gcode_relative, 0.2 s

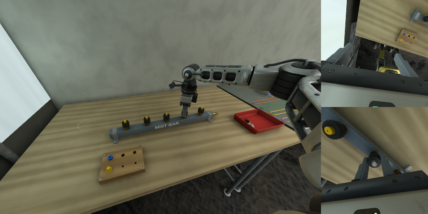R 499 -304 75, 0 0 -100, 76 -65 0, 30. L 380 300 373, 0 0 -100, 0 -100 0, 110. Base. Head -20 34. Camera 123 -30 416, 77 -28 -57, -34 -94 0

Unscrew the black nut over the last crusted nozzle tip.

T1 G91 G1 X0.1 Y0.3 Z0.0 A0.0 B0.0 C22.2 S20.5
